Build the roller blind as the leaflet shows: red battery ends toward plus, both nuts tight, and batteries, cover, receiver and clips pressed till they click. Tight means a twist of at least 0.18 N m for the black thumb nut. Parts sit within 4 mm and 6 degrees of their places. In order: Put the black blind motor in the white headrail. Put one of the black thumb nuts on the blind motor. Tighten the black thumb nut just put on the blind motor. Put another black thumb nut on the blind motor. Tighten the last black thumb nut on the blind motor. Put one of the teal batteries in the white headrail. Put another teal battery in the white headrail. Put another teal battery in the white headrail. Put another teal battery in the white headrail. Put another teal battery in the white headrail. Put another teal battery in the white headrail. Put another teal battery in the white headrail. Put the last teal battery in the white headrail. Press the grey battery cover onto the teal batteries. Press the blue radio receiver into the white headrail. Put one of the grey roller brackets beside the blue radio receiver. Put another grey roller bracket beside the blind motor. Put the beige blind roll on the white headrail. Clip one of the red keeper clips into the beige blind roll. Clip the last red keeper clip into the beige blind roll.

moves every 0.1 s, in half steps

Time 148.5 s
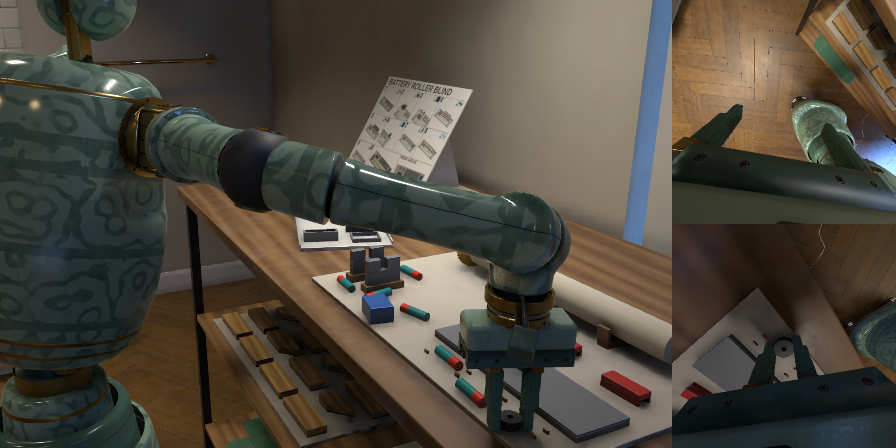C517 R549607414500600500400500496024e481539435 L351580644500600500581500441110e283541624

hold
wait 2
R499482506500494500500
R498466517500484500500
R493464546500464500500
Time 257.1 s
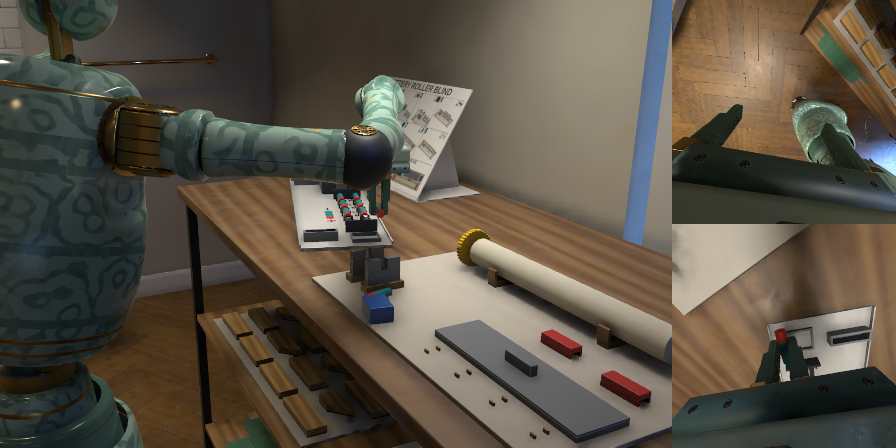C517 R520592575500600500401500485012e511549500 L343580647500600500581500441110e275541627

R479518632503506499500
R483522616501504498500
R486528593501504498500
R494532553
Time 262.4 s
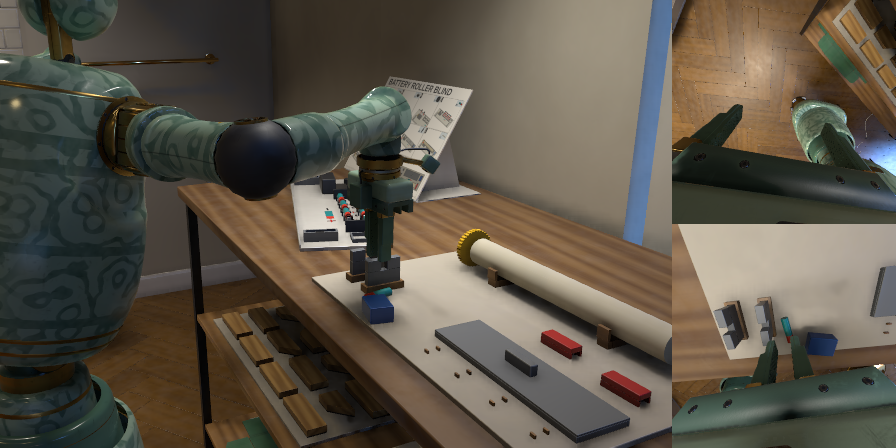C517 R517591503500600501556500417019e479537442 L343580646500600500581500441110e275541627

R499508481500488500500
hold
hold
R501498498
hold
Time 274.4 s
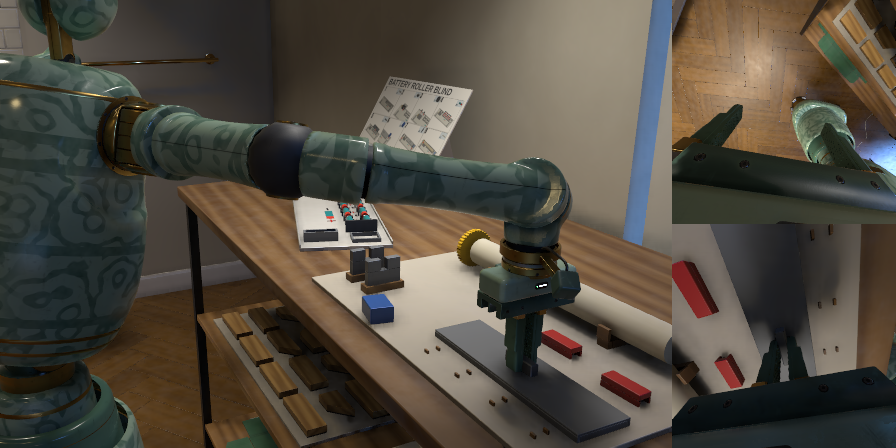C517 R559604443501600500410501457011e487539449 L343580647500600500581500441110e275541627

R497454510500496500500e492492493
R487440536500482500500e487486486
R479440568500468500500e476480482
R470450602498454499500e476478482
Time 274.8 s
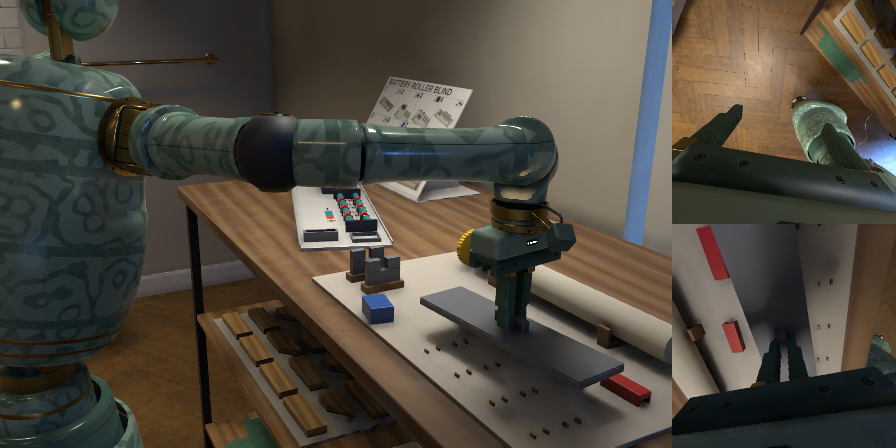C517 R557592452501600500418501443011e484536446 L343580646500600500581500441110e275541627

R464460626500446500500e485484490
R461472636500440500500e496492498
R459480639500438500500e510500507
R459486639500436500500
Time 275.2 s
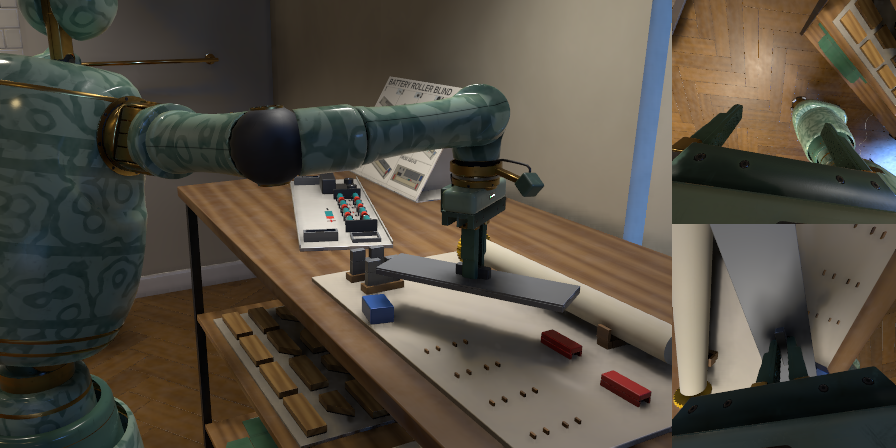C517 R549587481503600499449501414011e483534445 L343580647500600500581500441110e275541627

R458488641500436500500
R458492641500436500500
R460496642500436500500
R460498642498438499500
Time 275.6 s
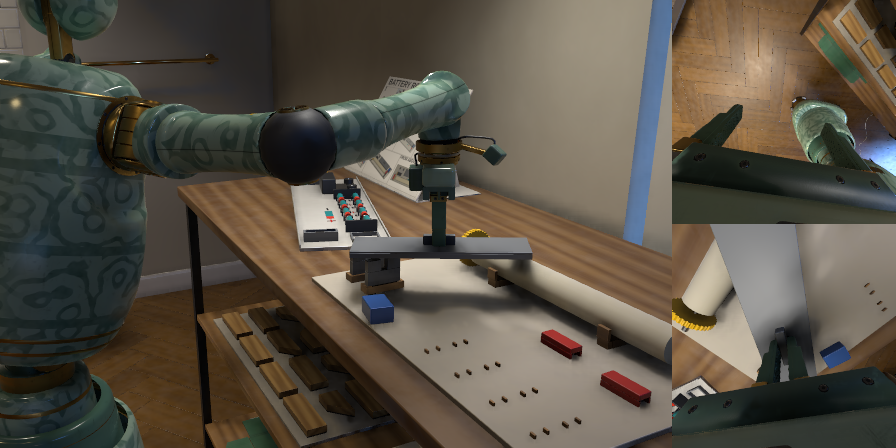C517 R540585509504600499493500400011e490536452 L343580647500600500581500441110e275541627

R458500641498438499500
R458502641498436499500
R461502640498436499500
R461504640498438499500
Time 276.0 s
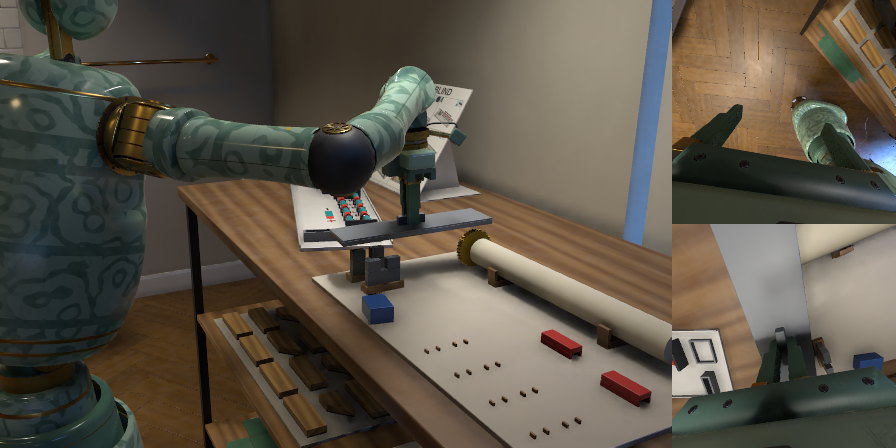C517 R532586539505600499538497407011e503544470 L343580647500600500581500441110e275541627

R459504639498438499500e544532617
R459504639496438498500e535518621
R462504638496438498500
R460508637496438498500
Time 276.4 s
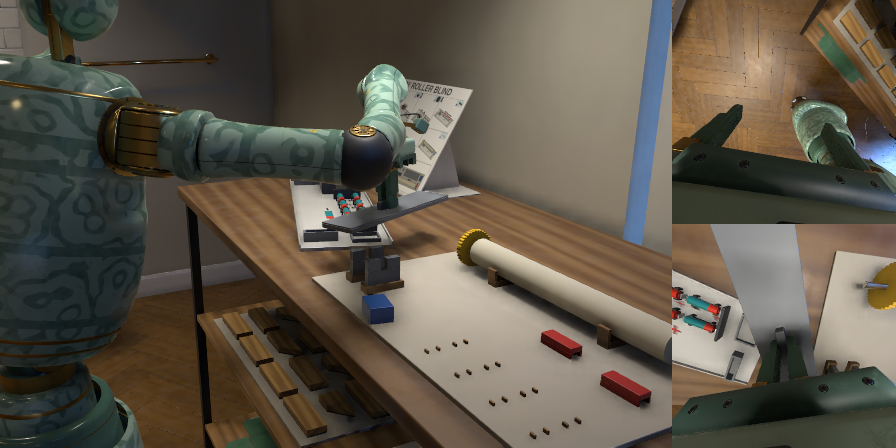C517 R524587568506600498574494433011e510549495 L343580647500600500581500441110e275541627

R460510637498438499500e503490624
R459510639498438499500e492486628
R462510638498440499500e480490630
R461514636496440498500
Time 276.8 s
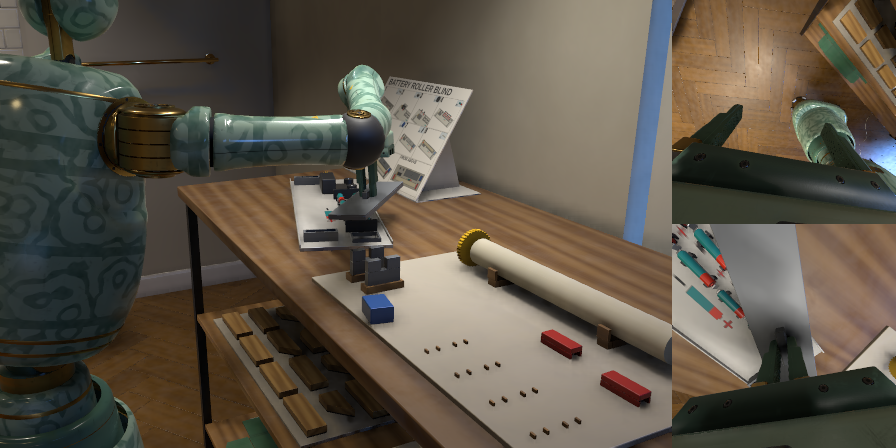C517 R515589597507600498596492472011e509547523 L343580647500600500581500441110e275541627

R464516630496442498500
R469516613498448499500
R474516590498458499500
R483516561500472500500
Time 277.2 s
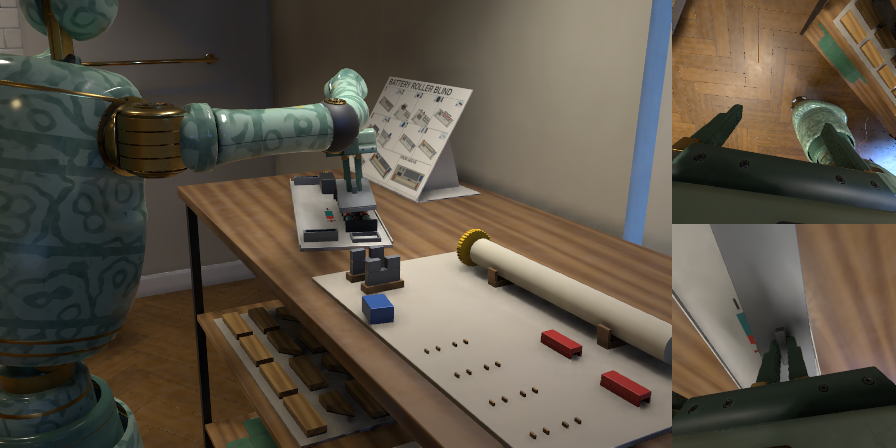C517 R509592619509600497599492507011e499545546 L343580647500600500581500441110e275541627

R492516536501484498500
R499512515
hold
hold
hold
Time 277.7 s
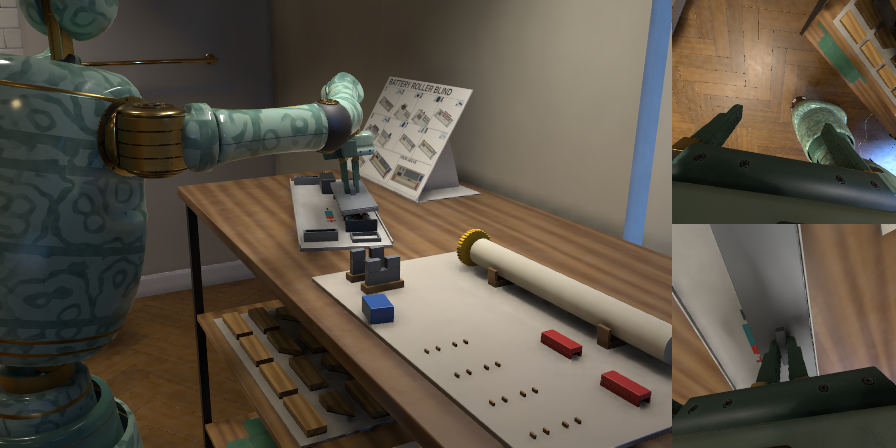C517 R508594623510600499599491511011e496545551 L343580647500600500581500441110e275541627

hold
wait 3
R499504497
R499508497
R501510498
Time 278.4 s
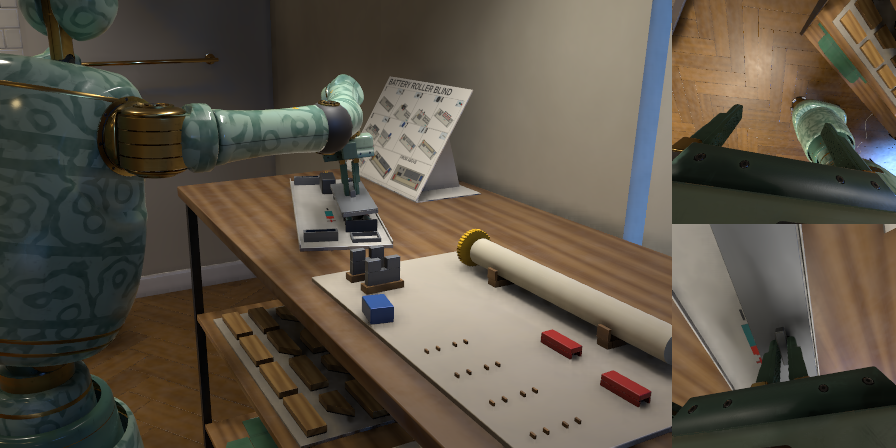C517 R508596622509600499599491511011e497546551 L343580647500600500581500441110e275541627

R501506498
R499502497
R500500496
R500500496
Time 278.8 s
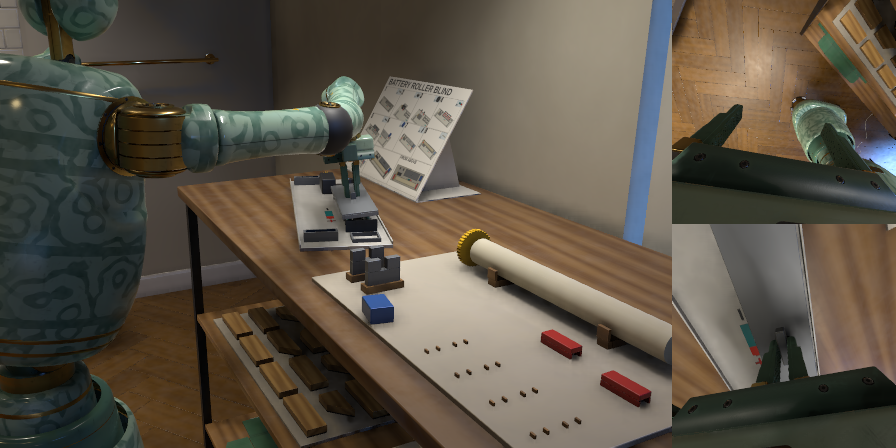C517 R508597622509600499599491511011e497547550 L343580647500600500581500441110e275541627

R500500496502500501500
R499500497
R499502497504500502500
R499502497
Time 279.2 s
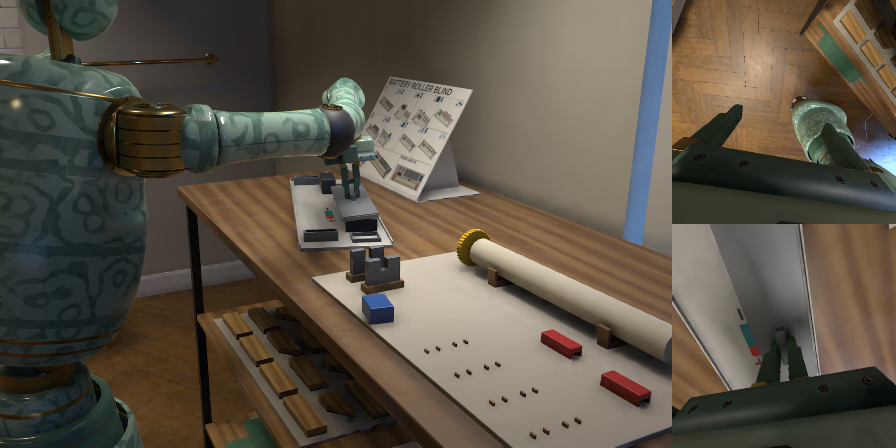C517 R508597622509600501599491511011e498548549 L343580647500600500581500441110e275541627

R500502500502500501500
R502500501
hold
R504498500502500501500
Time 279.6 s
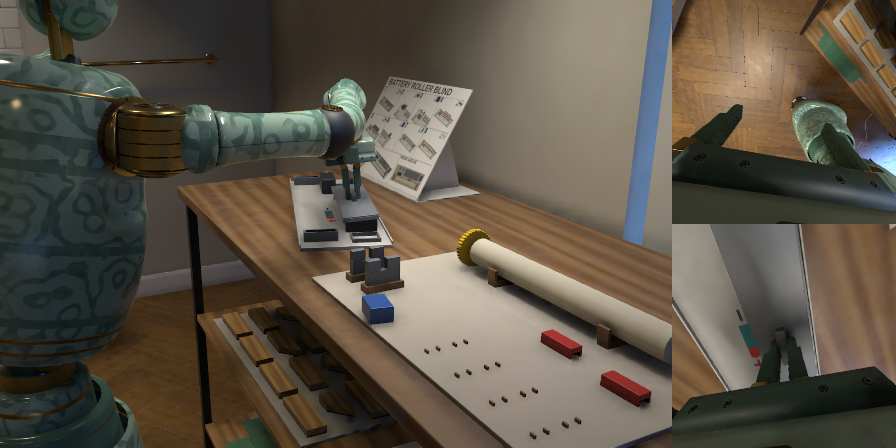C517 R509598622508600501599492511011e498548549 L343580647500600500581500441110e275541627

R504500500501498503500
R503500499501500507500
R503502499500500509500
R503504499500500509500
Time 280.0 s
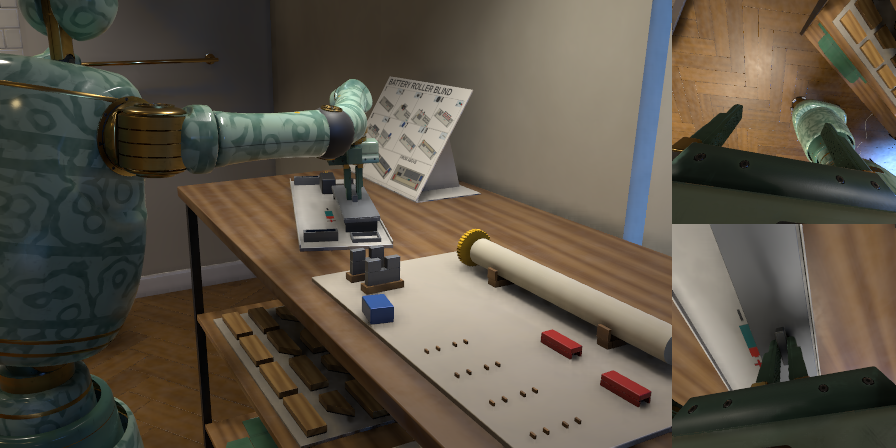C517 R509598622502600501599498512011e497548549 L343580647500600500581500441110e275541627

R500504500499500506500
hold
R498502499
R498508499
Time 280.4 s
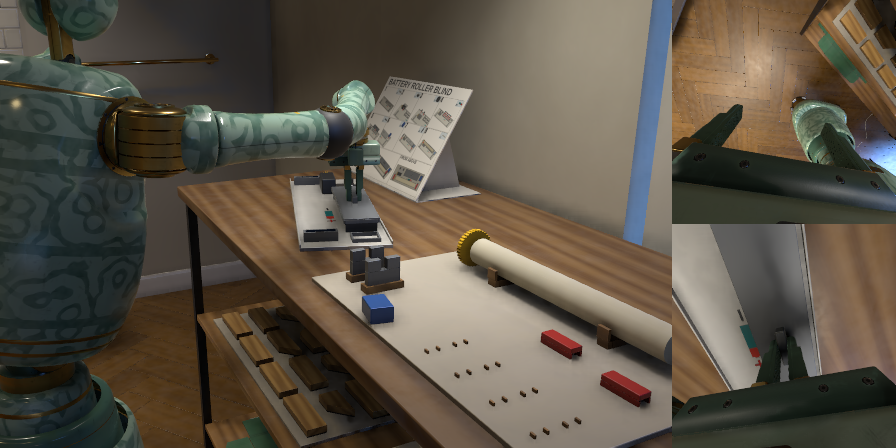C517 R509599622500600500599500512011e497549550 L343580647500600500581500441110e275541627

R498516499
R499516497
hold
R498508499
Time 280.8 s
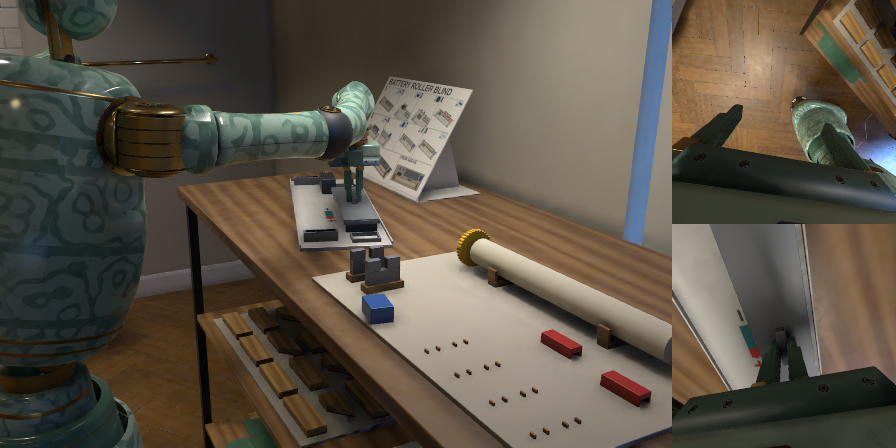C517 R509599622500600501599499512011e497549550 L343580647500600500581500441110e275541627

R498500499
R498496499
R498494499
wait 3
R498496499
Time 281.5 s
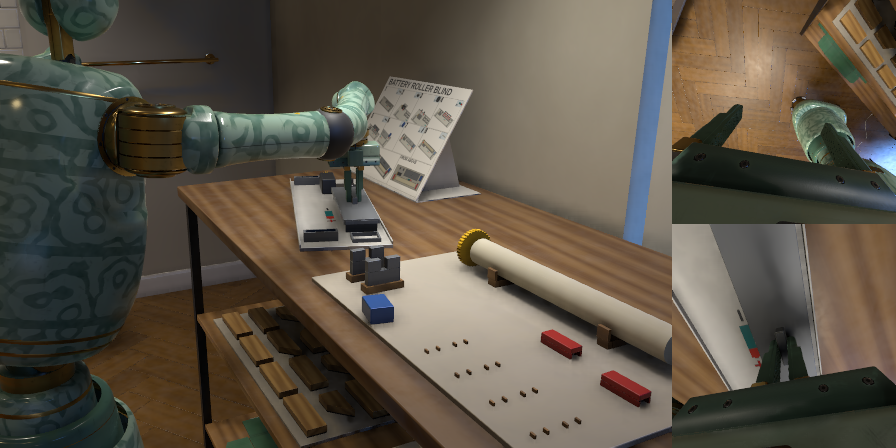C517 R509599622500600500599500512011e497549550 L343580647500600500581500441110e275541627

R498498499499500502518
hold
R500500500500500500500
hold
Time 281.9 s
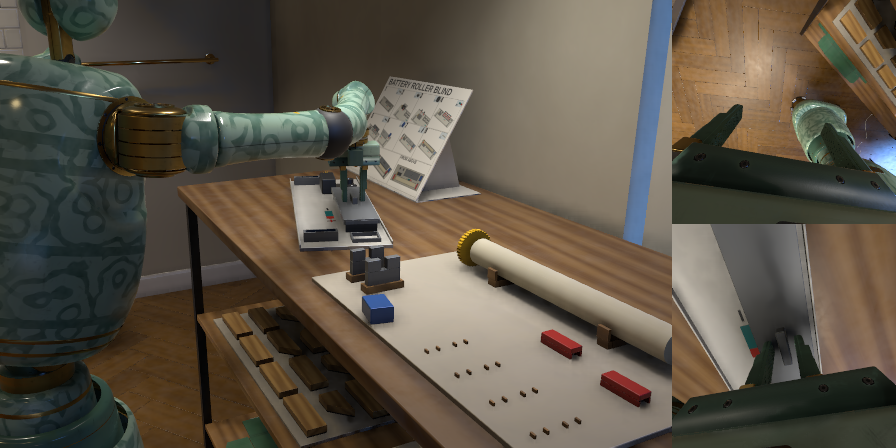C517 R509599622500600500599500512029e497549550 L343580647500600500581500441110e275541627

R499496497
R501478494500502500500
R501460485500504500500
R505458457500514500500
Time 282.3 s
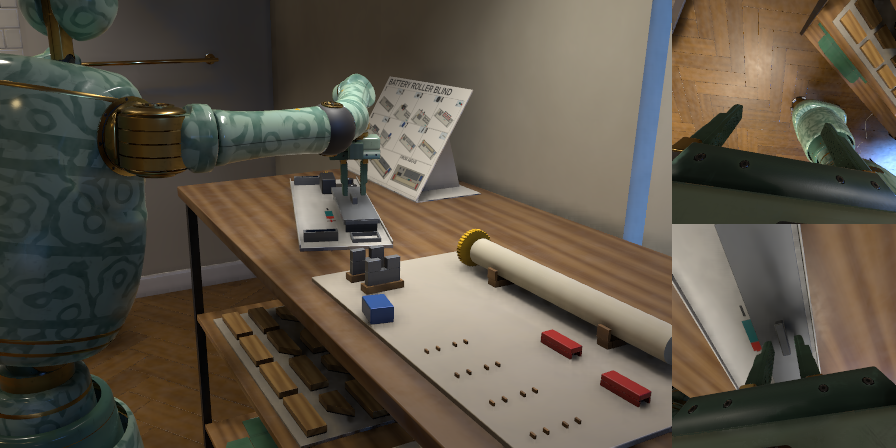C517 R509594620500600500600500509029e498546549 L343580647500600500581500441110e275541627

R511468424500524500535e544502424
R518478391500534500500
R518484371499540502500
R516488361499542502500
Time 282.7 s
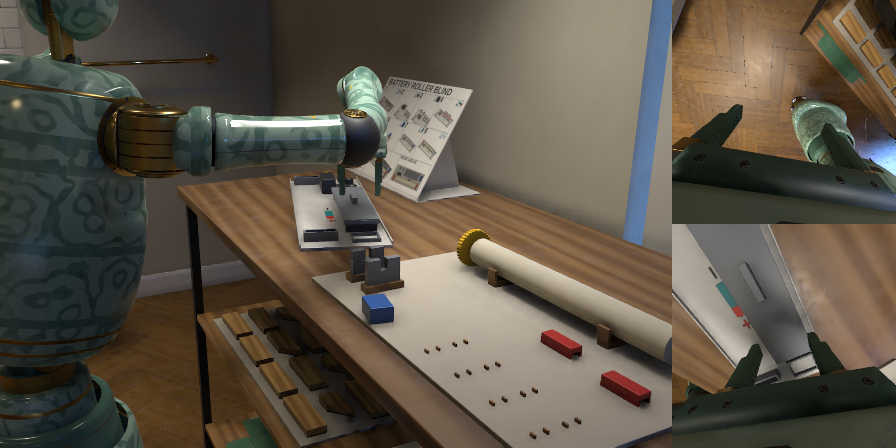C517 R512590597501600501599500484064e508547528 L343580647500600500581500441110e275541627

R516492356499542502500
R514496355499544502500
R512498356499544502500
R509498357497544501500
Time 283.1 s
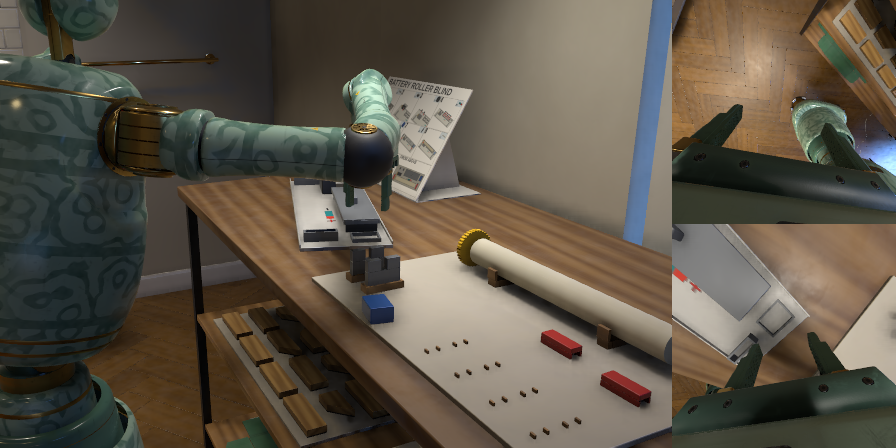C517 R515589568501600502589500455064e511549499 L343580647500600500581500441110e275541627

R509498357497544501500
R507500356498542504500
R507502356499542502500
R506502355497542501500
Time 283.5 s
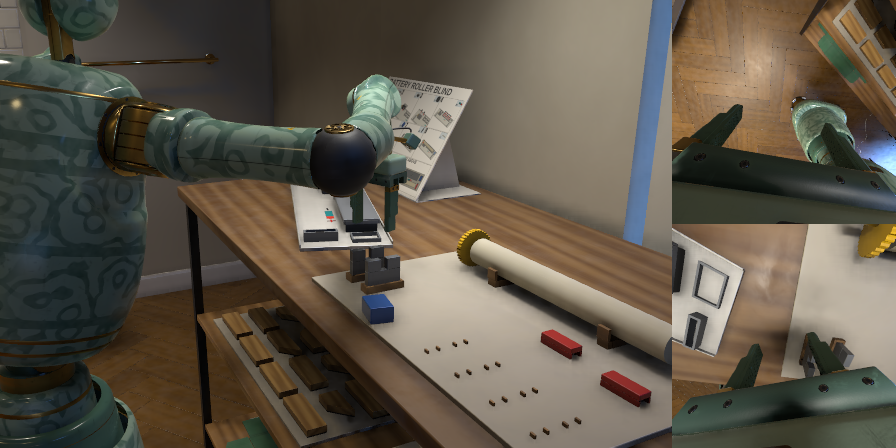C517 R517589538501600501571500430064e503544470 L343580647500600500581500441110e275541627

R503502356497542501500
R500504357499542502500
R499506359499542502500e403460402
R497508362499540502500e402472417
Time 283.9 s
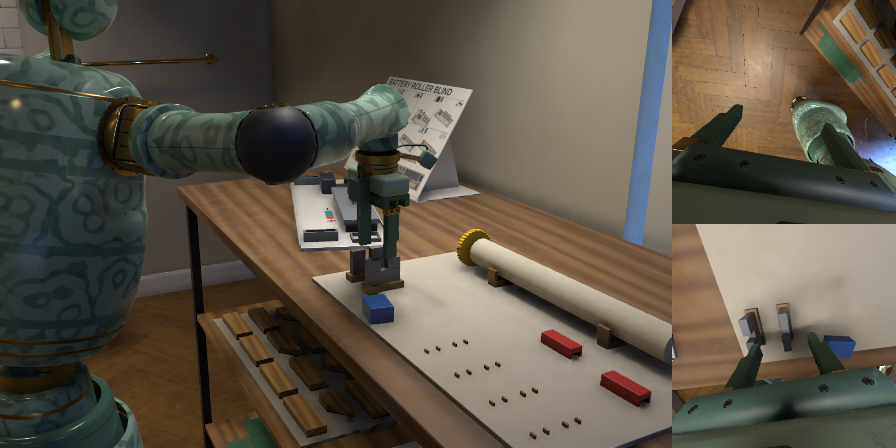C517 R517591509500600501547501412064e484534447 L343580647500600500581500441110e275541627

R498510369500538500500e403478432
R496512386498534499500e416484450
R497514410498528499500e436492468
R499520443497516501500
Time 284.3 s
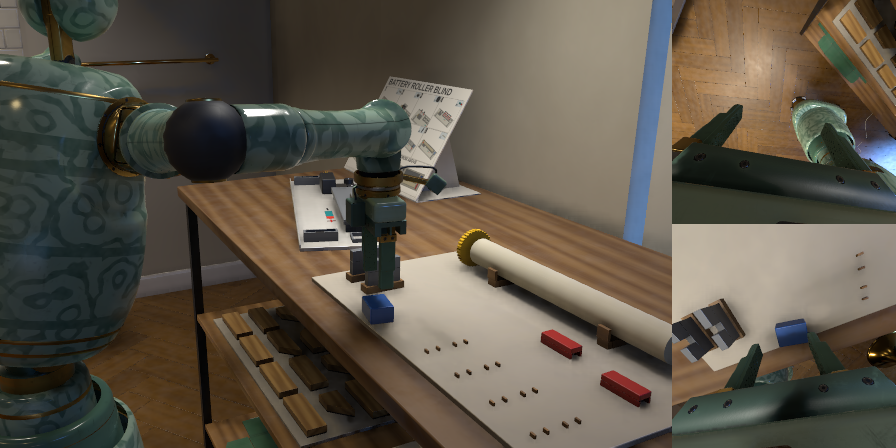C517 R516593489501600501528501404064e466531436 L343580646500600500581500441110e275541627

R499524472499506502500
R499516493500502500500
hold
R500500500
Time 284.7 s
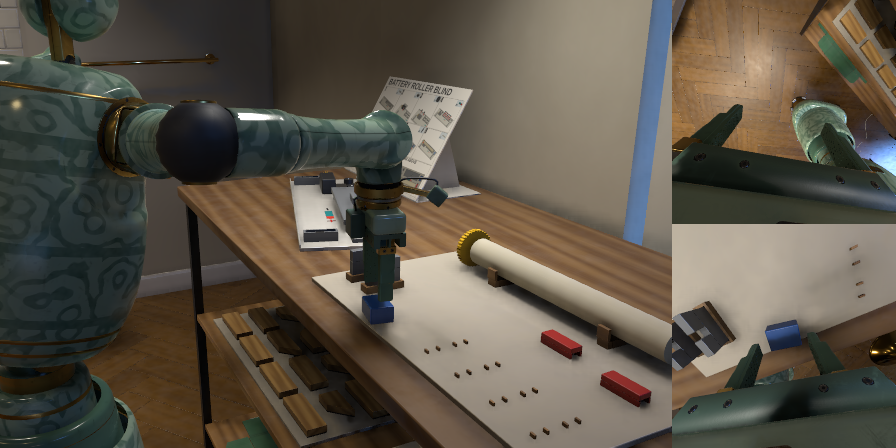C517 R516596485500600501525501403064e464531435 L343580647500600500581500441110e275541627

hold
hold
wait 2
R500516500
R500534500
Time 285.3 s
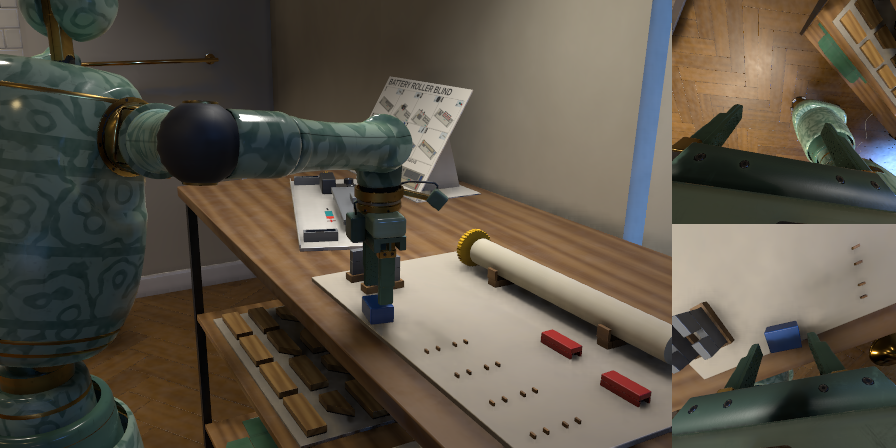C517 R516599485500600501525501403064e465532435 L343580647500600500581500441110e275541627

R500538500
R500528500
R498514499
R498504499
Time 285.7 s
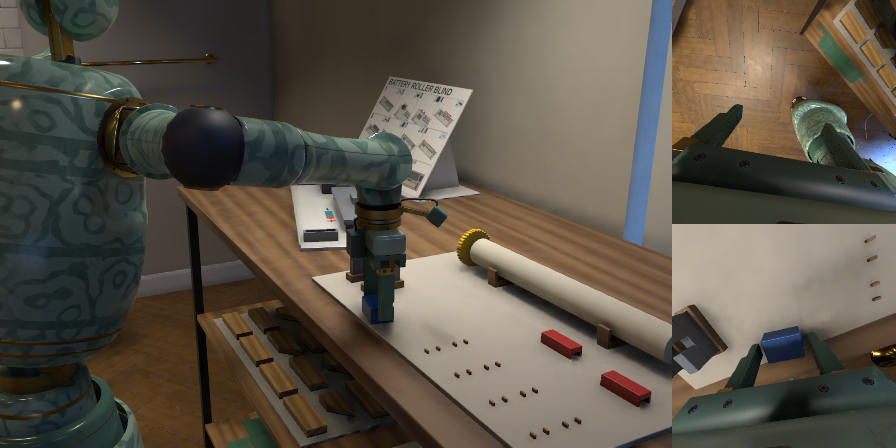C517 R516604485500600501525501403064e466533435 L343580647500600500581500441110e275541627

hold
R500500500500500500473
hold
hold
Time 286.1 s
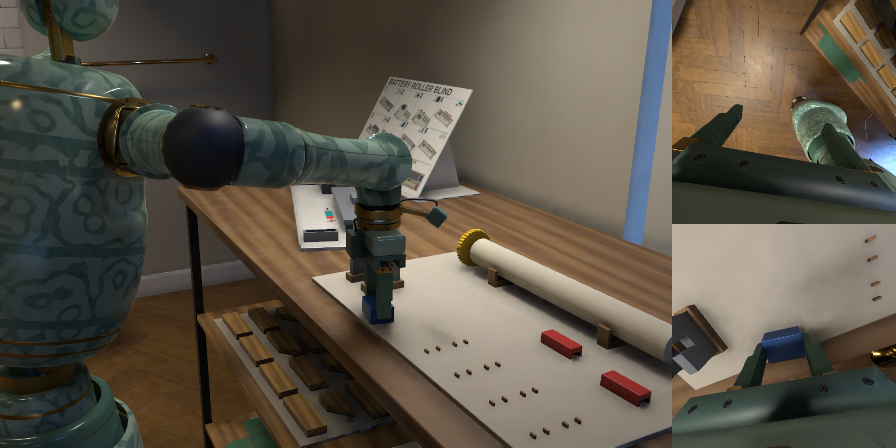C517 R516604485500600501525501403049e466533435 L343580647500600500581500441110e275541627

hold
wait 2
R499476502
R500454509500496500500e500494500
R498438533502484501500e514492508
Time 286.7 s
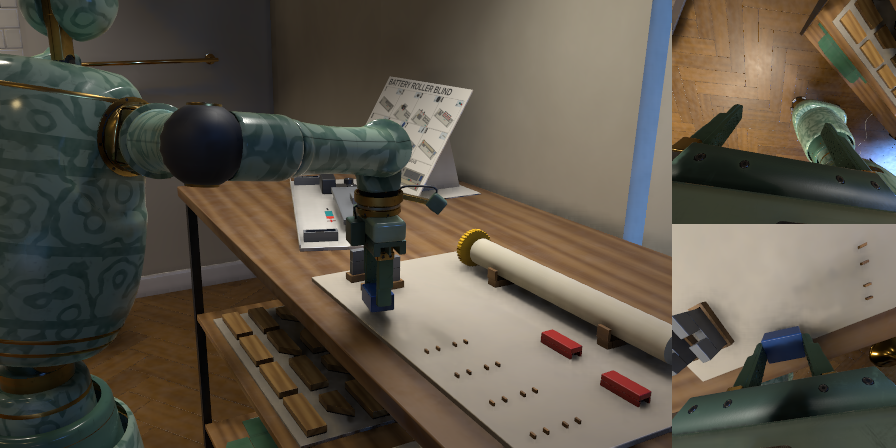C517 R516599486500600501526501403049e465532435 L343580647500600500581500441110e275541627

R498434563501472503500e537492520
R498444597503456504500e564498537
R497458623505444503500e585512553
R497474637507438504500
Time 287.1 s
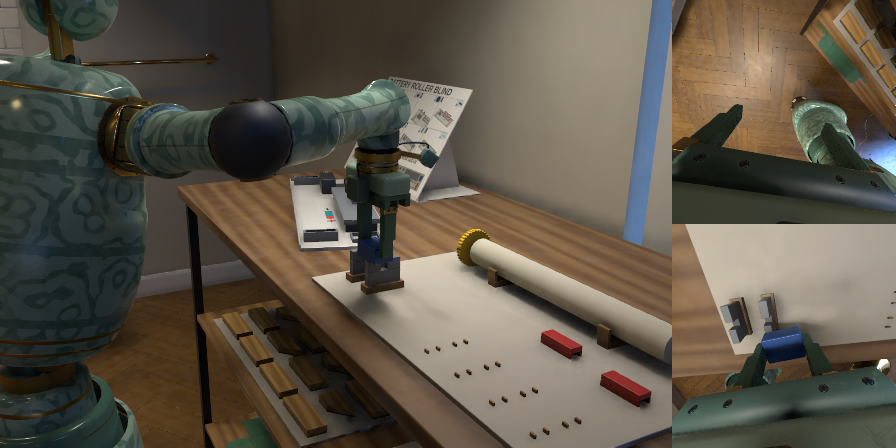C517 R516587508498600503557503418049e478532442 L343580647500600500581500441110e275541627

R496488641507436504500
R495498643508436502500
R495506643511436501500
R496512641511436501500
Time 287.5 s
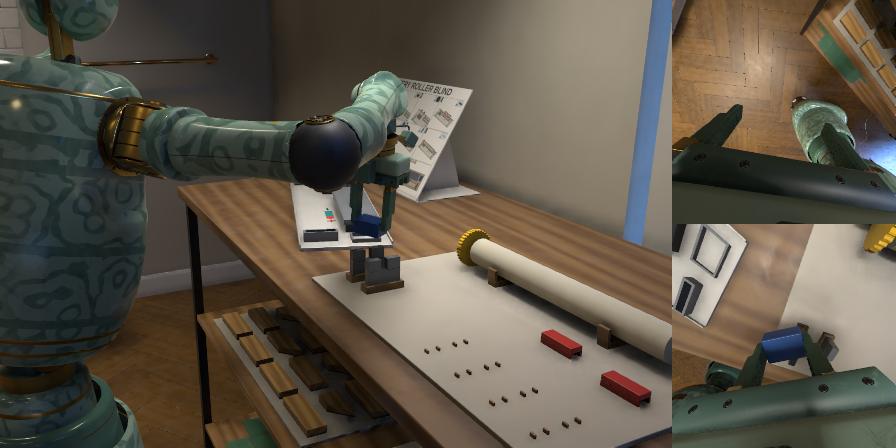C517 R515587538494600506588509453049e498540461 L343580647500600500581500441110e275541627

R496518641512438499500
R497524640511438497500e548544621
R496530634511440497500
R497532614511450497500
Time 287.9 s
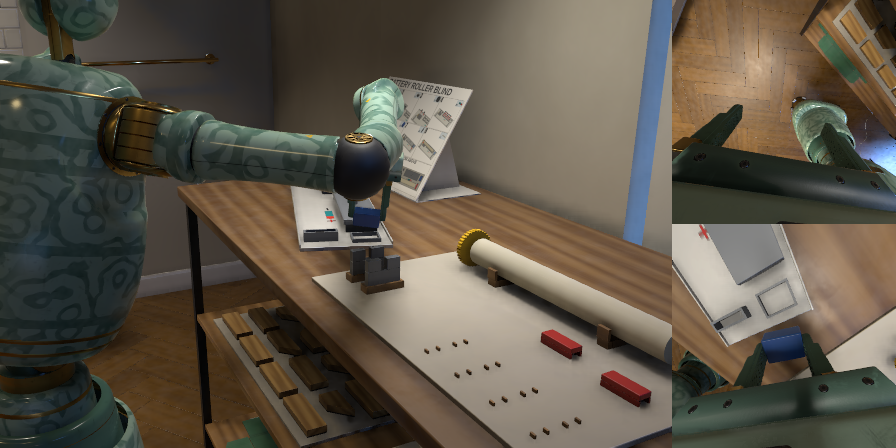C517 R514592566491599510599510495049e509550487 L343580647500600500581500441110e275541627

R498536592508460498500
R501534557505474498500
R500530530504486497500
R502518508
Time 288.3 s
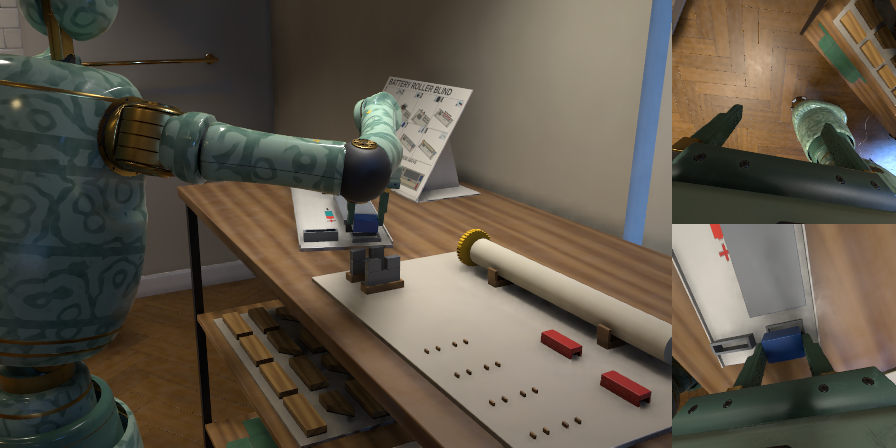C517 R514599577490599511599509512049e510554499 L343580647500600500581500441110e275541627

R502506501
hold
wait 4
R498504499
R498508499
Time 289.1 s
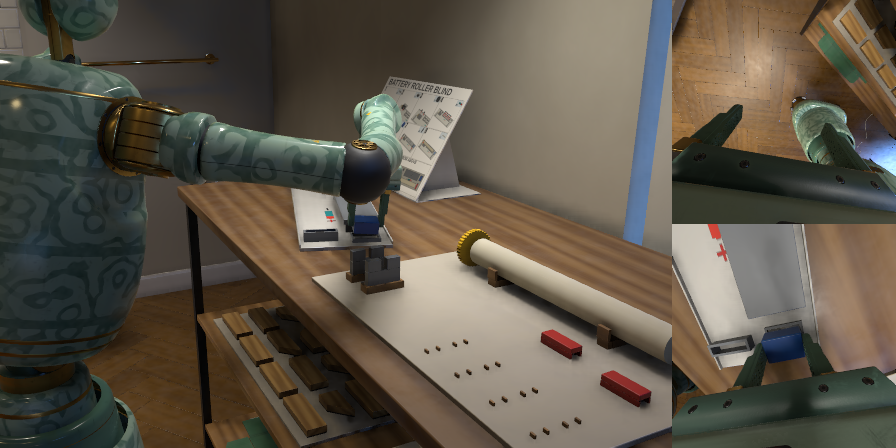C517 R514600577490599511599508512049e510555499 L343580647500600500581500441110e275541627

R500508500
R500506500
R501502498
R503500495
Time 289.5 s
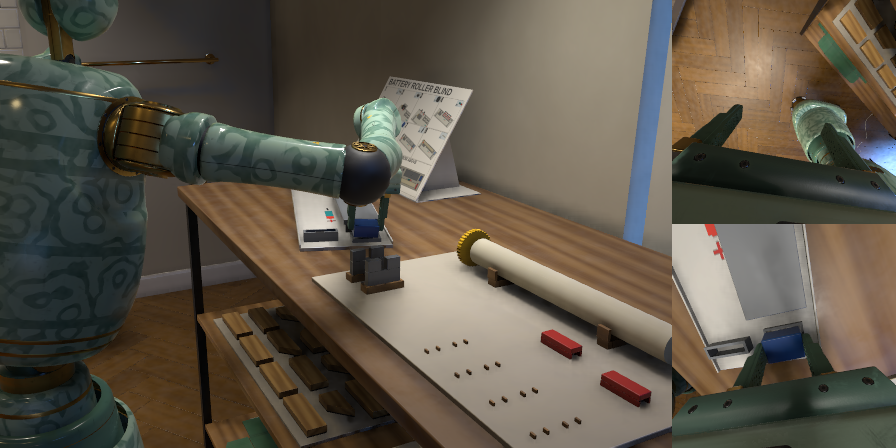C517 R514601577490599511599508512049e510555499 L343580647500600500581500441110e275541627

R505500496
R505500496498500499500
R502502496494500494500
R501502498490500490500
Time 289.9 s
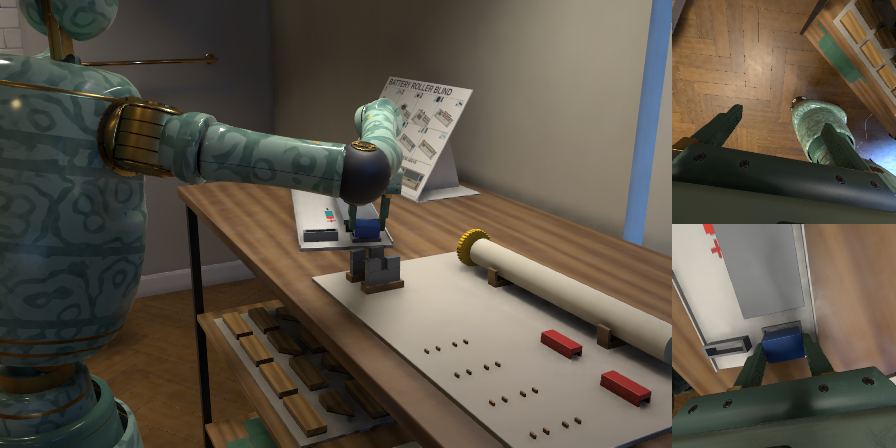C517 R515601577491599510599507512049e510555499 L343580647500600500581500441110e275541627

R501504498488500489500
R501506498488502489500
R501506498491502491500
R501506498494500494500
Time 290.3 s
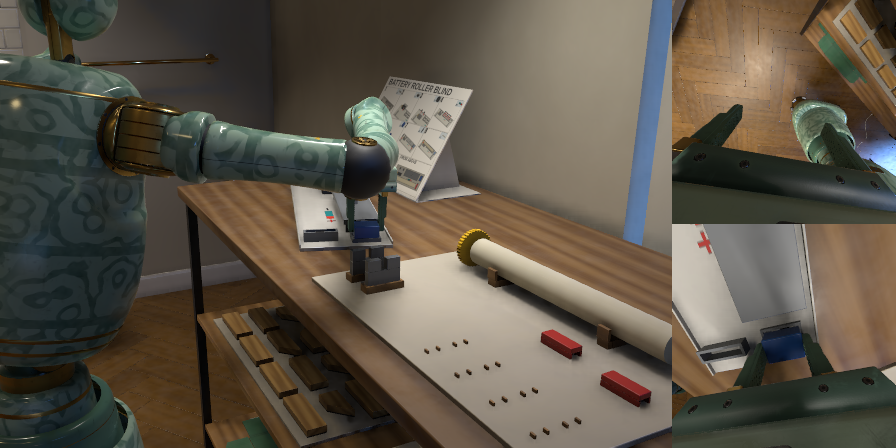C517 R514602577499600502599501511049e510554503 L343580647500600500581500441110e275541627

R500504500496500498500
R498506499
R498512499
R498518499
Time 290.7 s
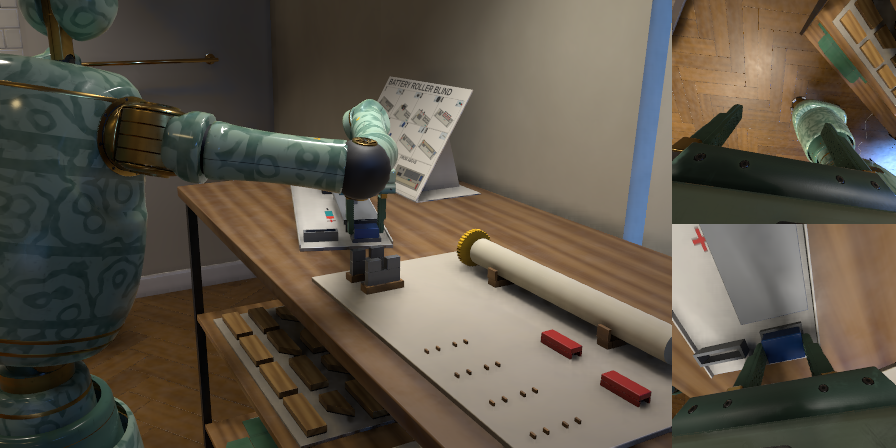C517 R514603577500600501599500511049e510555504 L343580647500600500581500441110e275541627

R498518499
R498516499
R498506499
R499500497
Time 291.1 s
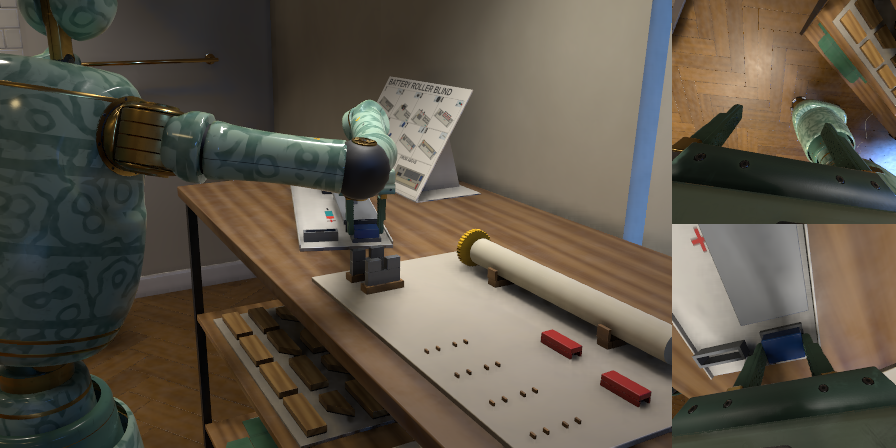C517 R514604577500600501599500511049e510555504 L343580647500600500581500441110e275541627

R498496499
R498494499
R498492499
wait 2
R498496499
R498498499500500500515
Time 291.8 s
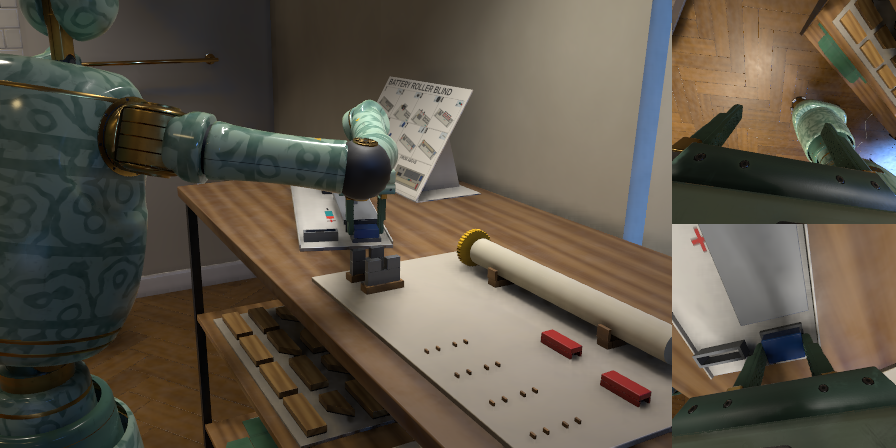C517 R514604577500600501599500511049e510555504 L343580647500600500581500441110e275541627

hold
hold
hold
R501498498
R501478498
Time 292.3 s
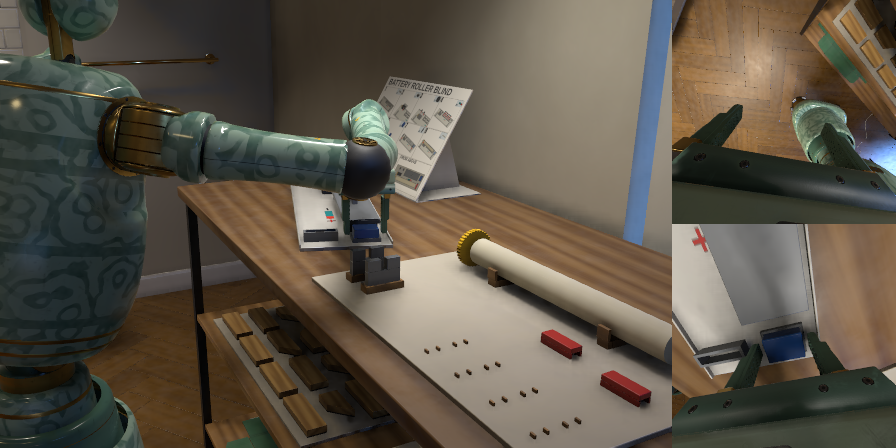C517 R514603577500600501599500511064e510555504 L343580647500600500581500441110e275541627

R499456493500504500500
R501446464500518500500
R506450430500536500464
R509460396500556500500
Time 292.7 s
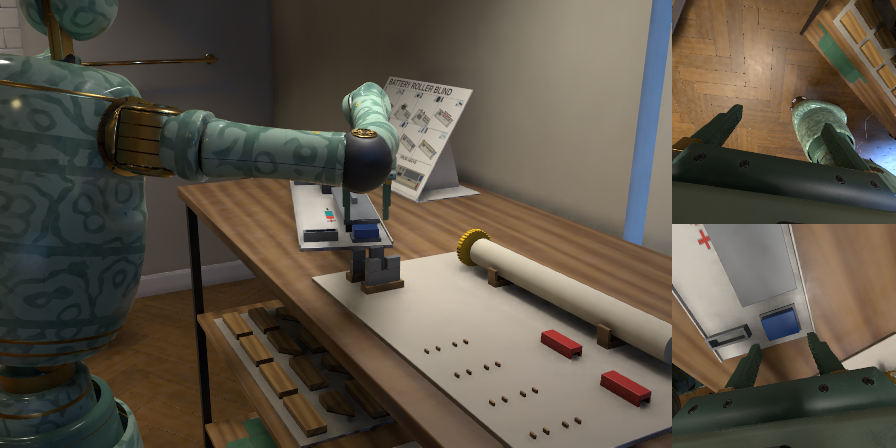C517 R515594570500600501600500499052e510550498 L343580647500600500581500441110e275541627

R510470371499570502500
R512480361499576502500
R511486358499578502500
R511492358497576501500
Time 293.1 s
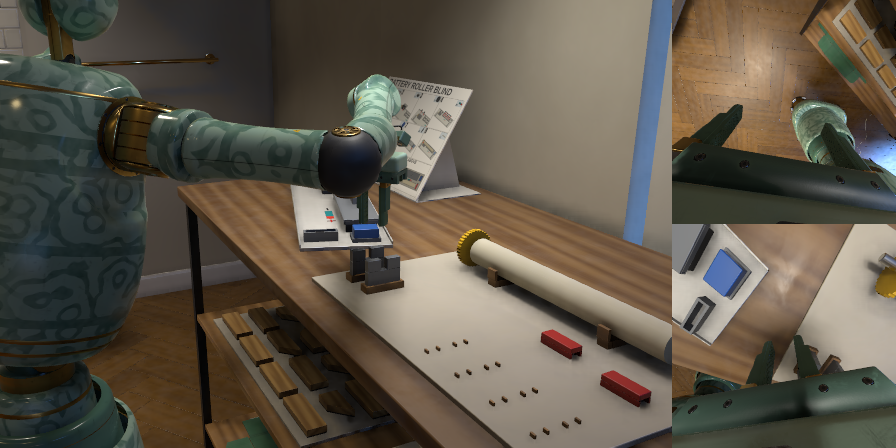C517 R517589543500600501586501449028e503545471 L343580647500600500581500441110e275541627

R511496363497574501500
R509502378499566502500
R509506400500554500500
R505510432498538499500
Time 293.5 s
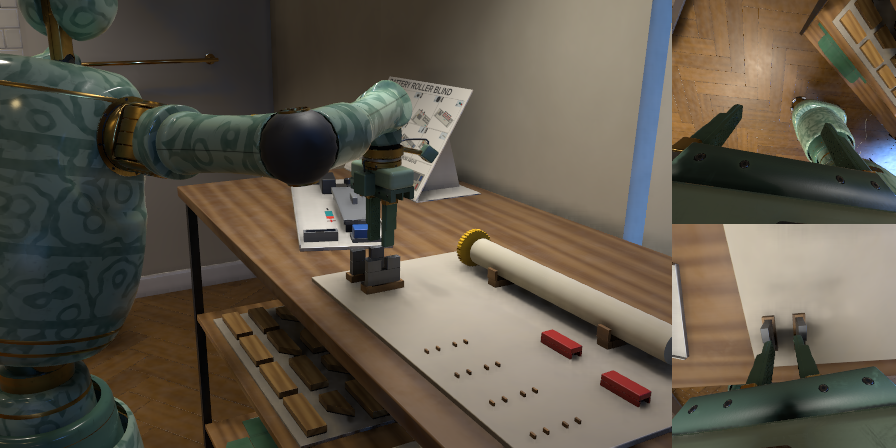C517 R519590520500600501556501417028e489535451 L343580646500600500581500441110e275541627

R503512461497522501500
R501508482499510502500
hold
hold
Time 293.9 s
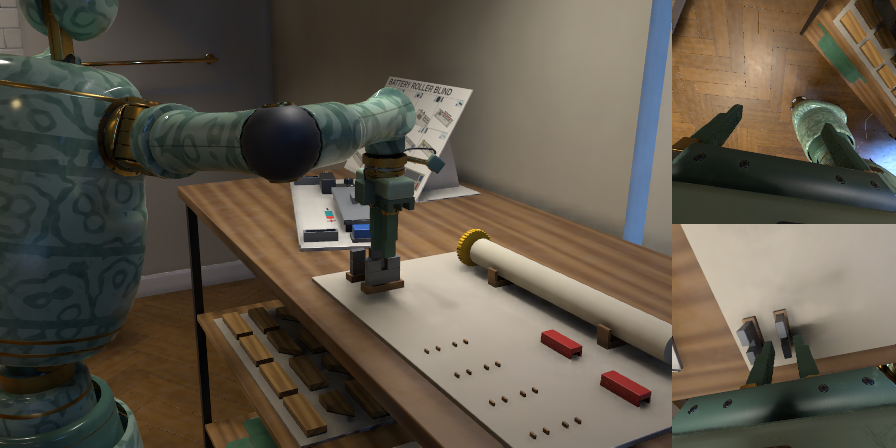C517 R520591513500600501544501410028e485534448 L343580647500600500581500441110e275541627

hold
hold
R501500498
Re499508497
hold
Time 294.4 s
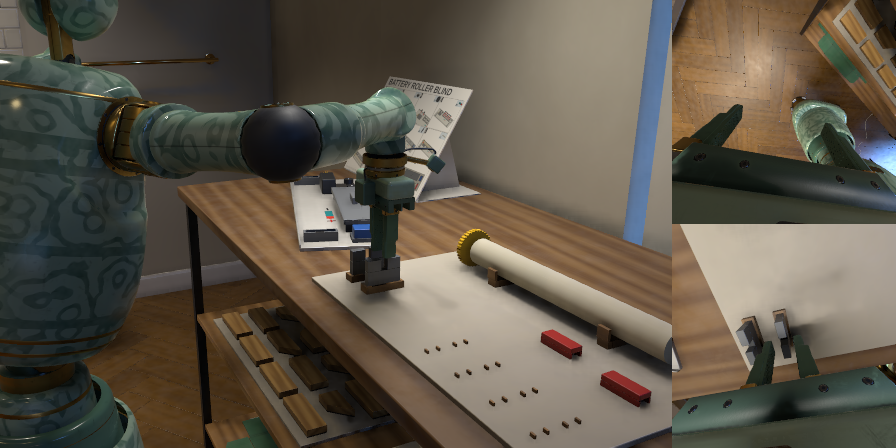C517 R520591513500600501544501410028e486534448 L343580647500600500581500441110e275541627

hold
hold
R500522500
R500542500
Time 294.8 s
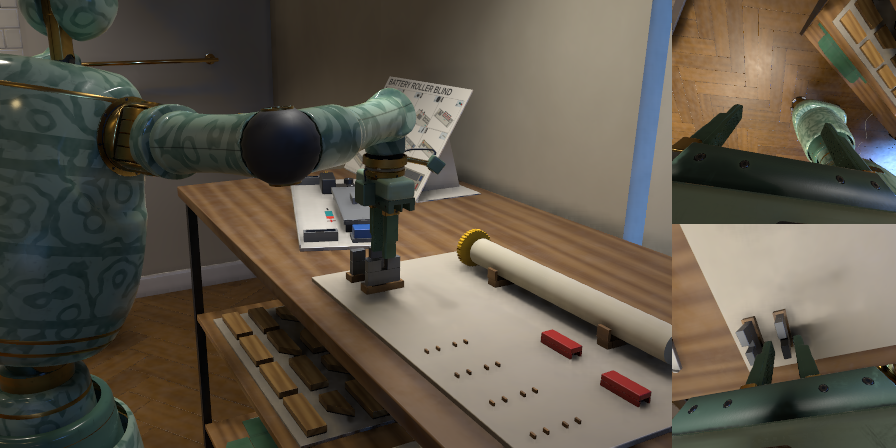C517 R520593513500600501544501410028e486535448 L343580647500600500581500441110e275541627

R498546499
R498536499
R498520499
R500506500501500498500
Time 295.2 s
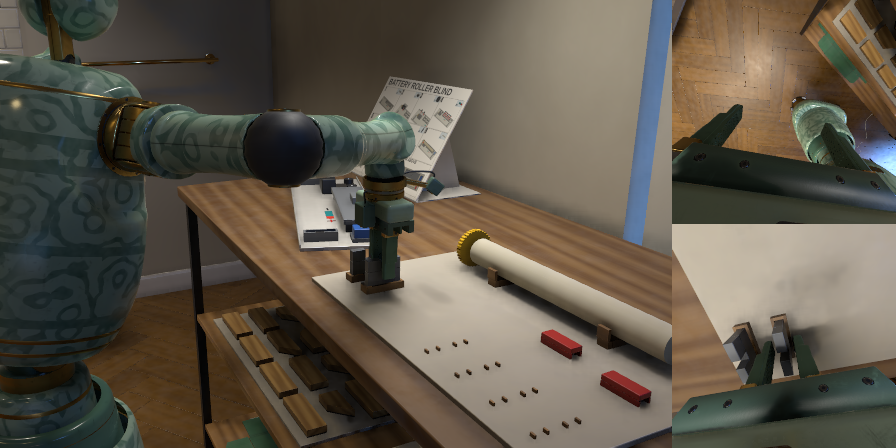C517 R520601513499600500544501410028e486536449 L343580647500600500581500441110e275541627

hold
hold
hold
R500500500500500500472
